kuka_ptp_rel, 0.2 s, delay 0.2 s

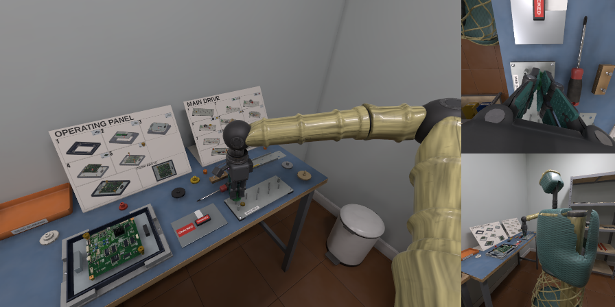R joints 110 56 69 124 96 80 -21, 609 -220 74, 1 0 -100, 100 -8 1, 7. Torso joints 591. Base. Head -20 35. Camera 133 -30 606, 77 -27 -58, -33 -94 0

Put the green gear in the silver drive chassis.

PTP_REL {A1 -0.39, A2 -0.04, A3 -0.35, A4 -0.03, A5 -0.51, A6 -0.47, A7 -0.45}
GRIP(0.0)
